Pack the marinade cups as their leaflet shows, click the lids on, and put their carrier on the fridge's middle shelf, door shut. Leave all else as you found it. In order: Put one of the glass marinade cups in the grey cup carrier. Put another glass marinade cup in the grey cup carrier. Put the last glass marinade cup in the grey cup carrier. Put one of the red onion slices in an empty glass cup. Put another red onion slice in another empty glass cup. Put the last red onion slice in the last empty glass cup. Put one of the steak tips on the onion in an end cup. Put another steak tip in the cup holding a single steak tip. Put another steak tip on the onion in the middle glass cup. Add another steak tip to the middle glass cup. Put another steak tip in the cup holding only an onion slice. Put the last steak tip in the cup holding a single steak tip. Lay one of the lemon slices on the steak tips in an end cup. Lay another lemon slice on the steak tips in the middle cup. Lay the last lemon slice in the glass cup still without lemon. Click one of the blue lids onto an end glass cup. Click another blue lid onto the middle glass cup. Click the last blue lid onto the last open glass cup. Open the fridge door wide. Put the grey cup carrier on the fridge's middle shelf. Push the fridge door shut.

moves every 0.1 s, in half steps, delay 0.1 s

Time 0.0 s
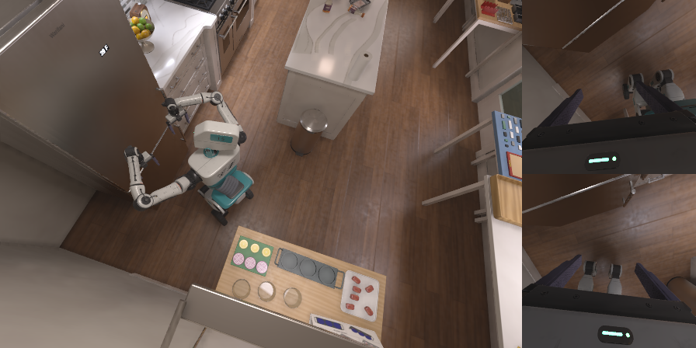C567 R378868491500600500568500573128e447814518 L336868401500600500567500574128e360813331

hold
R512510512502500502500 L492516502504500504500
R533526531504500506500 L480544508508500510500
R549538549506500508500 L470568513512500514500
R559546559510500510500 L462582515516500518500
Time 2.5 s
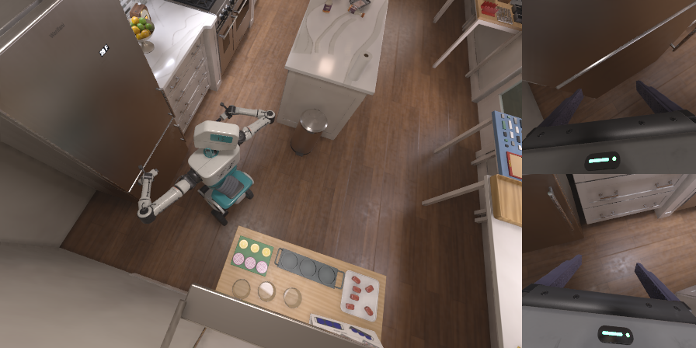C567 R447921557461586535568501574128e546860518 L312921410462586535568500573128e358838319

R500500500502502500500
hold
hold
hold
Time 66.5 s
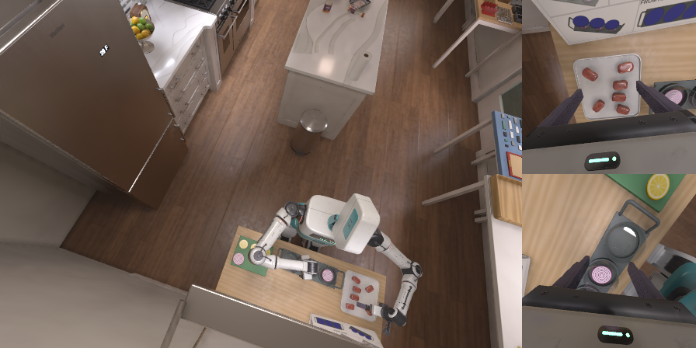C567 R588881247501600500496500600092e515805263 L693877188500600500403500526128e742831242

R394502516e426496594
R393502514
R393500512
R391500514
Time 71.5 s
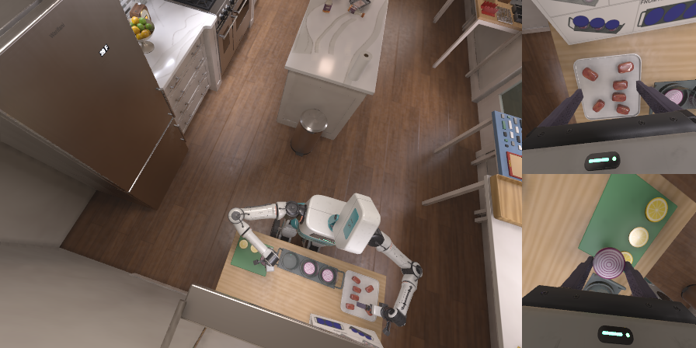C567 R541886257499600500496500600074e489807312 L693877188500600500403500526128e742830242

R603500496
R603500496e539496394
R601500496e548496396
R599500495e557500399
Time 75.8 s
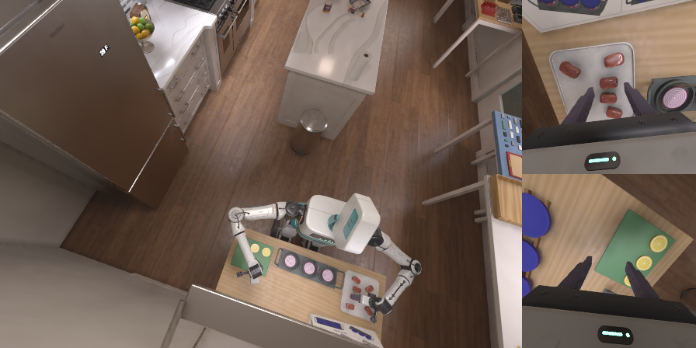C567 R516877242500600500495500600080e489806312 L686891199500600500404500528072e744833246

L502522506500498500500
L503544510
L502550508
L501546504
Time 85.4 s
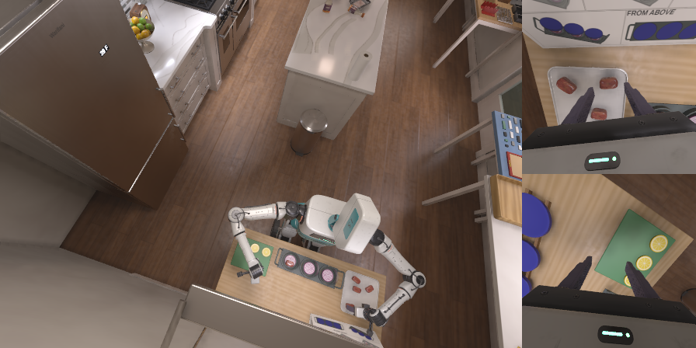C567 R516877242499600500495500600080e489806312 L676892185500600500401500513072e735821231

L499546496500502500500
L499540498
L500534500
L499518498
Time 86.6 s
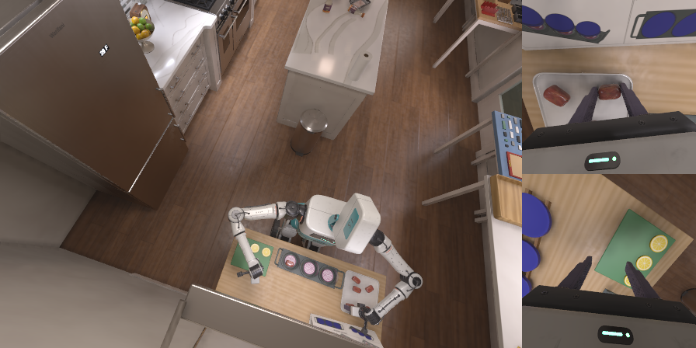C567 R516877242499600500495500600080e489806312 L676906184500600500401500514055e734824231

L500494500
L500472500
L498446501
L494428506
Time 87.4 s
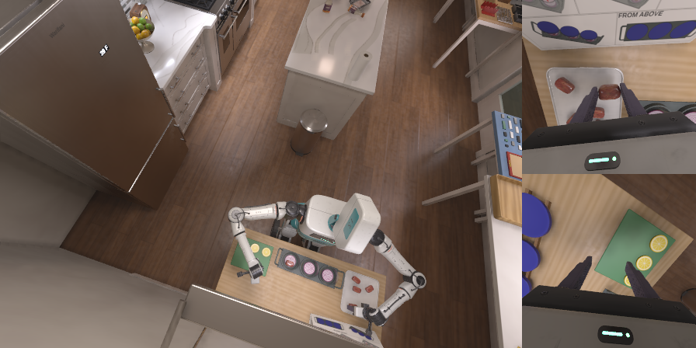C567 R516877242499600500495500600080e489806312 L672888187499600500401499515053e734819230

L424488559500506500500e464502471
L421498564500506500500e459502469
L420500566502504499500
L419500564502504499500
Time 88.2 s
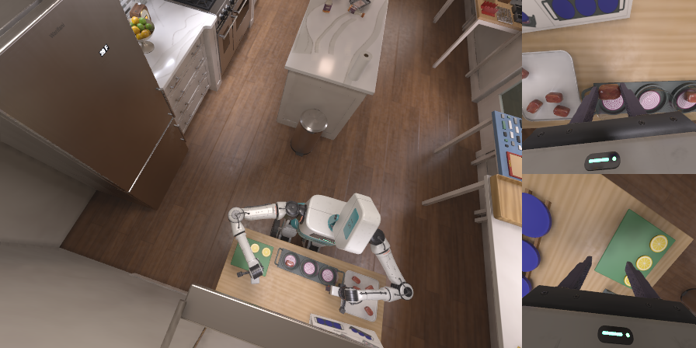C567 R516877242499600500495500600080e489806312 L641883212500600500402500522053e713823216

L419500564500506500500e411508475
L417498565501506502500e404506481
L419500564501506502500
L419500562501504502500
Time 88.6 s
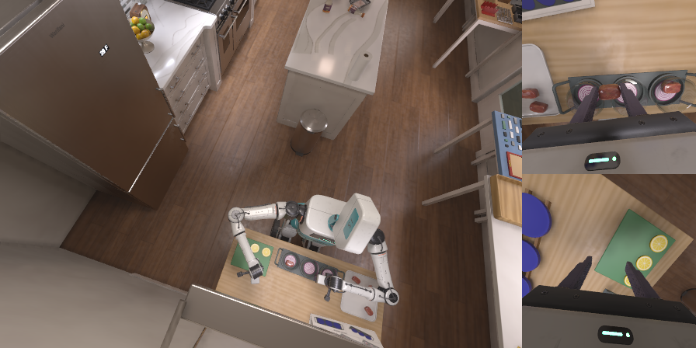C567 R516877242499600500495500600080e489806312 L620883228500600500403500526053e692825211

L419500562501504502500
L419500564501506502500
L419500564
L419498564500504500500
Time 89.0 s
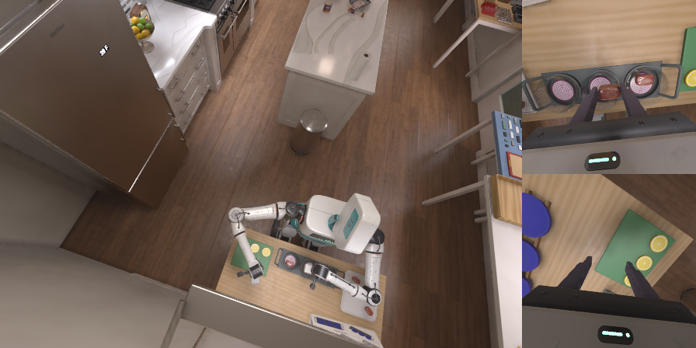C567 R516877242499600500495500600080e489806312 L602883242500600500405500530053e670826211

L421498564500506500500
L433500554
L448500541501504502500
L471500521
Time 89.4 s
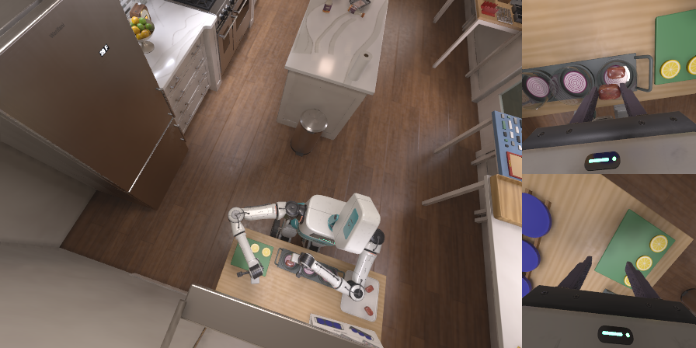C567 R516877242499600500495500600080e489806312 L586883256501600500405501533053e649826218

L490500507
hold
hold
L502500499501500502500
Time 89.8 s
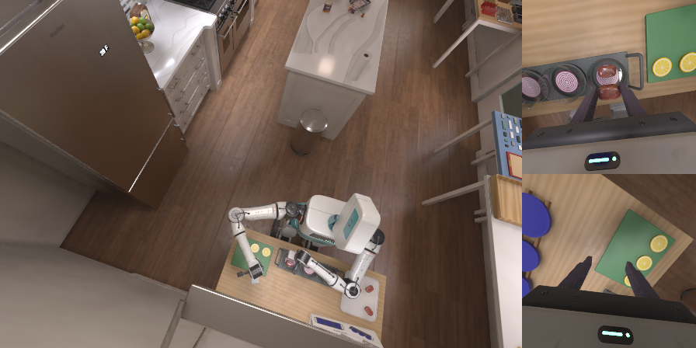C567 R517877242499600500495500600080e489806312 L582883259500600500406500534053e645826220

hold
hold
hold
L502518499
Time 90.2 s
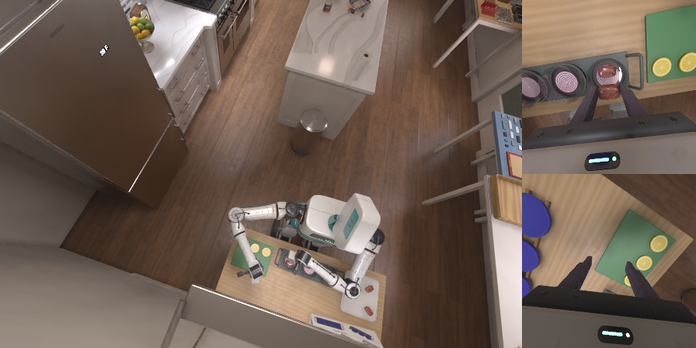C567 R516877242499600500495500600080e489806312 L582883258499600500406499534053e646827220

L504538499501500498500
L502548499
L500548500
L500546500e505514503
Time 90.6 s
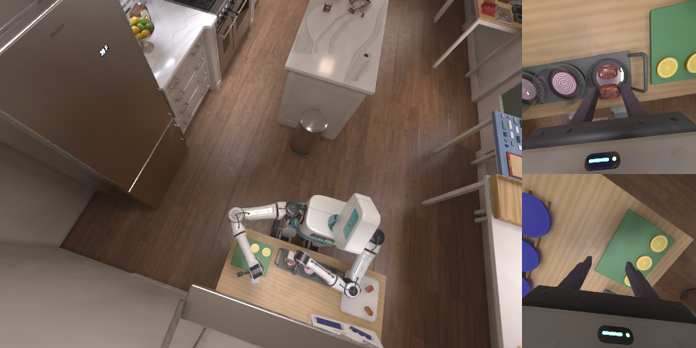C567 R516877242499600500495500600080e489806312 L582890258501600501406500534053e646830220

L500540500
L500534500
L500526500500500500509
L500512500
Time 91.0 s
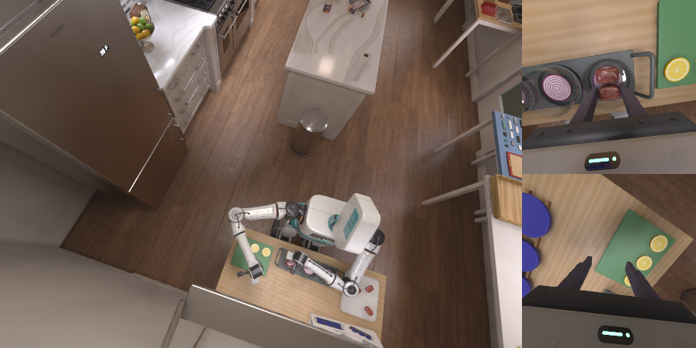C567 R516877242499600500495500600080e489806312 L582899258501600501406500534053e647833221

hold
L500500500
hold
hold
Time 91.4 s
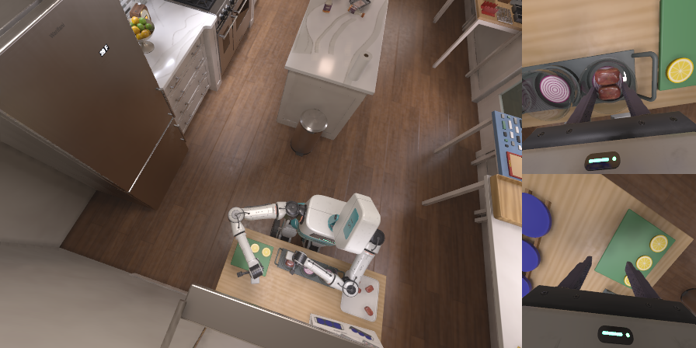C567 R516877242499600500495500600080e489806312 L582901258501600501406501534062e647834221

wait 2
L500472500
L500442500
L506424498
L515424493501500502510
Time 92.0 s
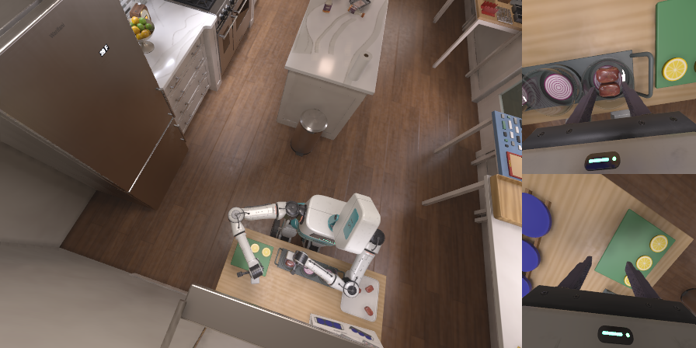C567 R516877242499600500495500600080e489806312 L582895258501600501406500534062e647832220

L540440481
L570462468500502500500
L588482461
L596496458499502498500e598494470
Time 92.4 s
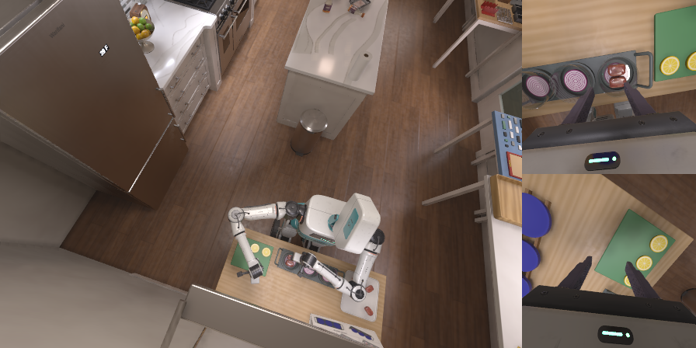C567 R516877242500600500495500600080e489806312 L591882255499600501406499534072e655827215

L598502458499504498500e606492476
L597502456
L597502456499502498500
L598502458
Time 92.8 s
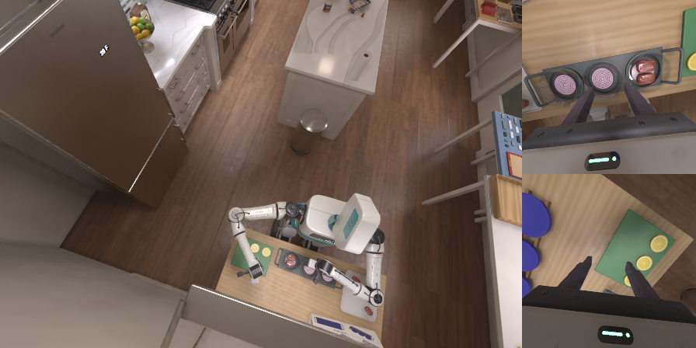C567 R516877242500600500495500600080e489806312 L612881245499600500407499536072e678825210

L598502458501502498500
L598502458501504498500
L598500458
L598500458499502498500
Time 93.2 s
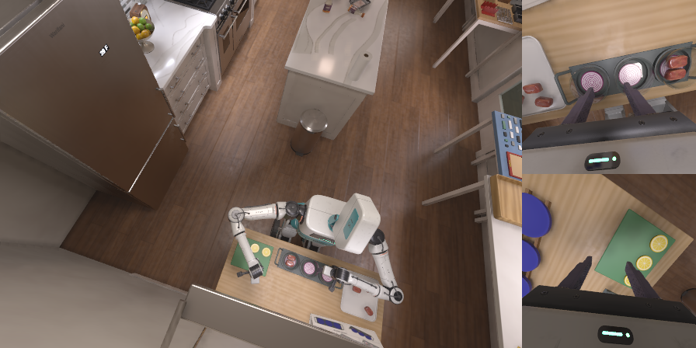C567 R516877242500600500495500600080e489806312 L634881236499600501408499538072e705824214

L596502458499502498500
L595500456499502498500
L595500456499502498500
L597500456499502498500
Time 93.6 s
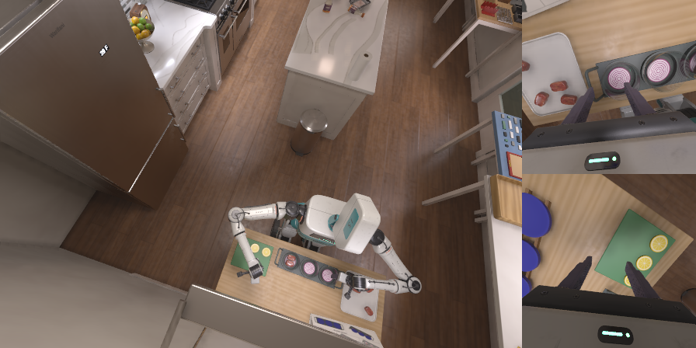C567 R516877242500600500495500600080e489806312 L655881227499600500408499540072e730820227

L598500458499502498500
L596504458499502498500
L592518459498502501500
L585532462498502501500
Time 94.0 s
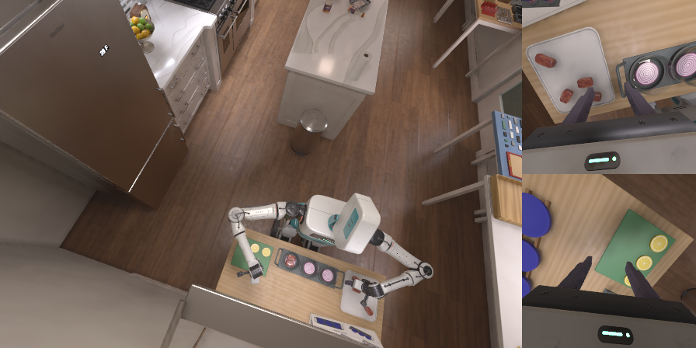C567 R516877242500600500495500600080e489806312 L676881217499600500409499541072e747815244

L567544471499502498500
L544546480
L522530489
hold
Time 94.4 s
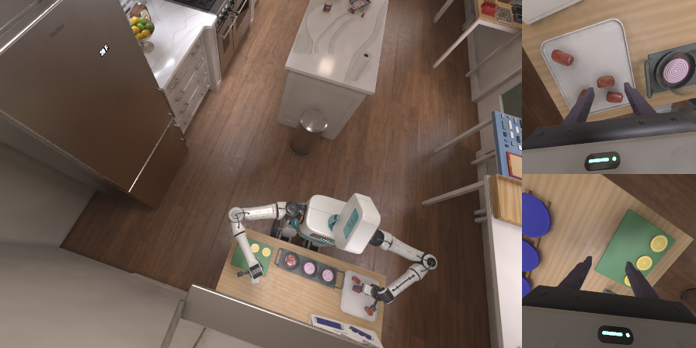C567 R516877242499600500495500600080e489806312 L691890211499600500410499543072e752812254

hold
hold
hold
L498522494500496500500
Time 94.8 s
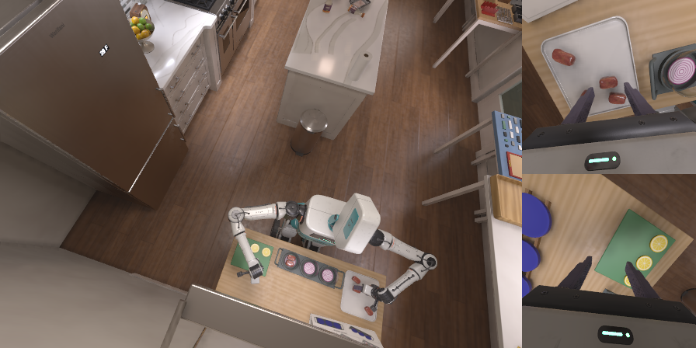C567 R516877242499600500495500600080e489806312 L692891210500600500409500542072e752812254

L497542489500490500500
L497548490500492500500
L498546494500496500500
L499542498
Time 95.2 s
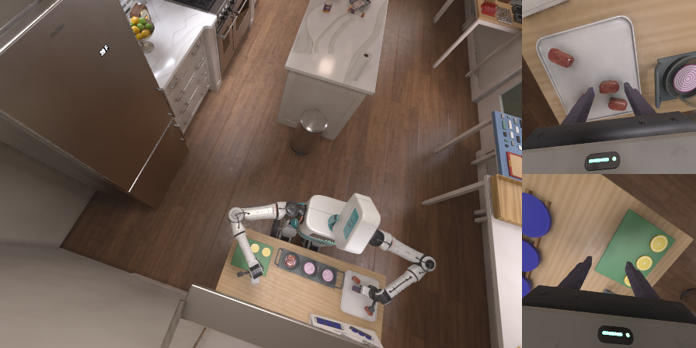C567 R516877242499600500495500600080e489806312 L691898209500600500408500538072e751815252

L500534500
L502520499
hold
hold
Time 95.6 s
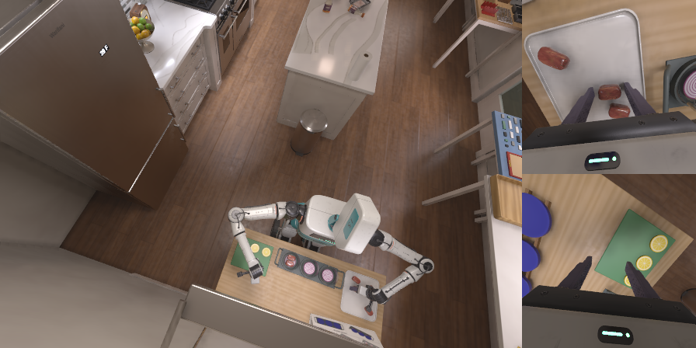C567 R516877242499600500495500600080e489806312 L692906208500600500407500538072e750817250

L498498501500500500478
hold
hold
hold
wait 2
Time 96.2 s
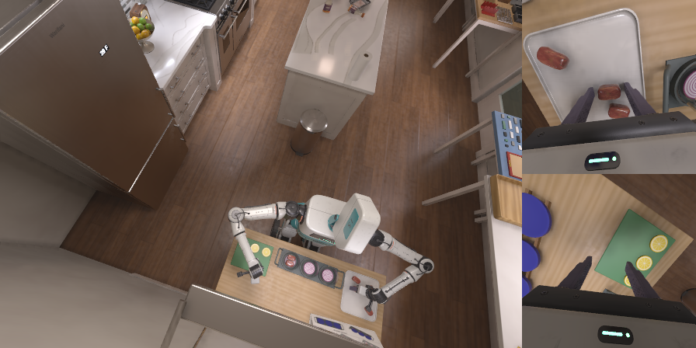C567 R516877242499600500495500600080e489806312 L691906209500600500407500538072e750817250

hold
hold
L500496500
L500472500
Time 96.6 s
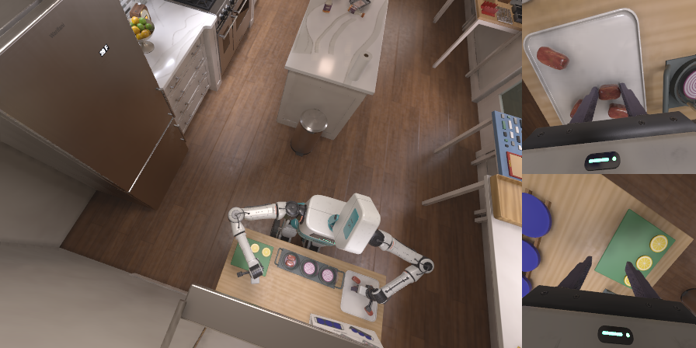C567 R516877242499600500495500600080e489806312 L691906209500600500407500538053e750817250

L500444500
L493428504
L482424510
L460432519e495490483
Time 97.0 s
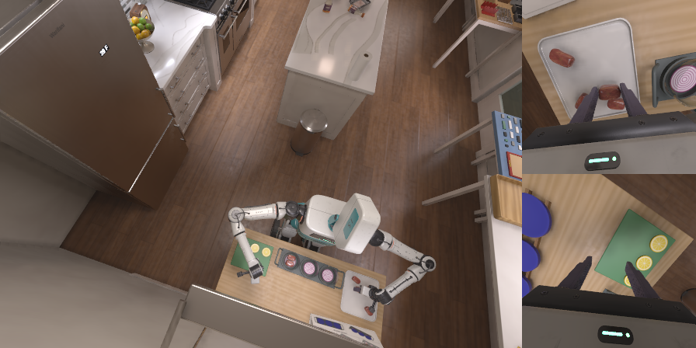C567 R516877242499600500495500600080e489806312 L690893209500600500407500537053e751814252

L440446529
L422470538500498500500
L411490544
L407498545
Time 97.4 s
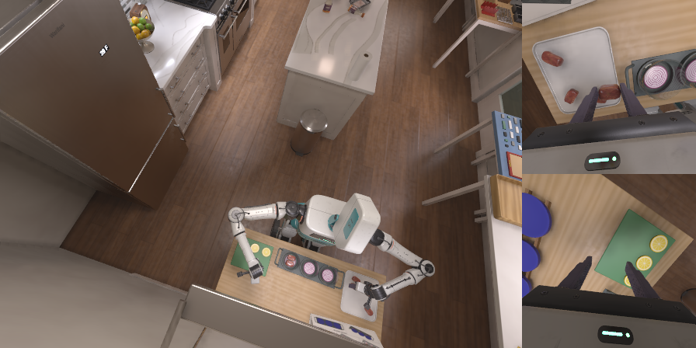C567 R516877242499600500495500600080e489806312 L676884216500600499407500537053e747814245

L408500547502498499500
L406500547
L405500546e411522427
L407500545
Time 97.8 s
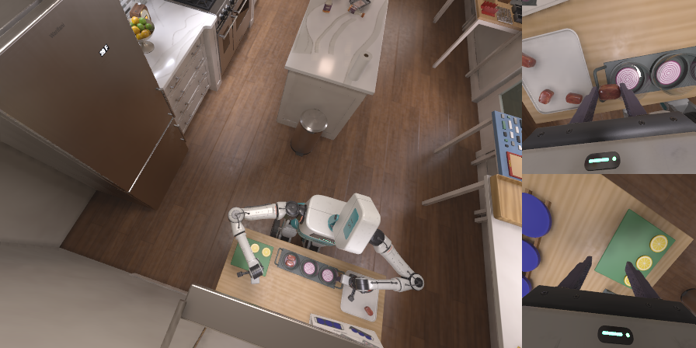C567 R516877242499600500495500600080e489806312 L655883226500600500407500536053e732821228

L408500547
L406500547501498502500
L405498546
L405498546
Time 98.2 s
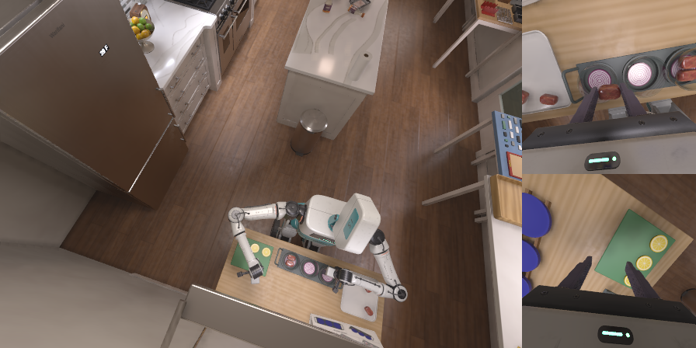C567 R516877242499600500495500600080e489806312 L634883236500600500406500535053e708825215

L409500544
L422500538501498502500
L440500531
R500500500 L466500519e460496500
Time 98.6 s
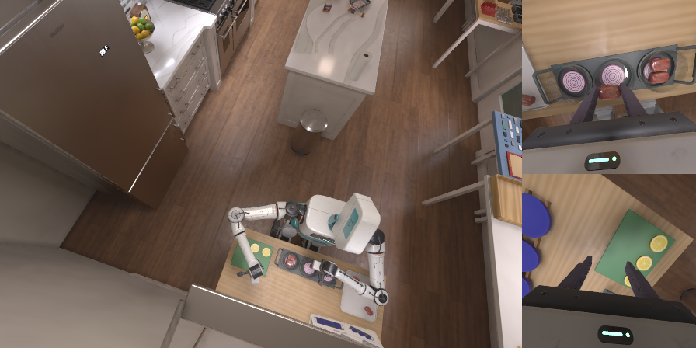C567 R516877242499600500495500600080e489806312 L616883245500600500406500534053e683828211

hold
hold
hold
hold
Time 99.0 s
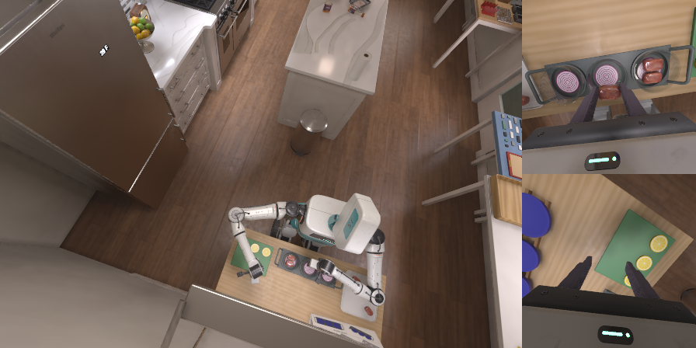C567 R516877242499600500495500600080e489806312 L613883247500600500406500534053e678828211

hold
L504518499
L506538500
L504548501
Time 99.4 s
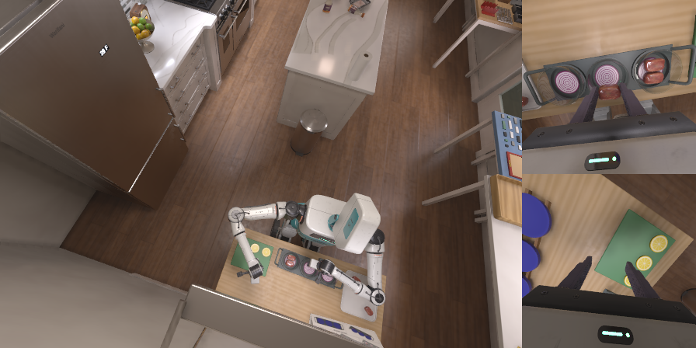C567 R516877242499600500495500600080e489806312 L614886247500600500406500534053e679829211

L502548499
L500546500
L500542500
L500534500
